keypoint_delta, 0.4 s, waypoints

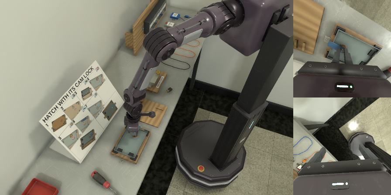R 601 987 1489, 0 100 0, 60 0 -80, 110. L -54 1113 685, 0 100 -1, -5 -1 -100, 13. Base. Camera 2025, 0 78 63, 100 -1 0

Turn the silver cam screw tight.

R500500500 L500500500527500511474500489 B500500500
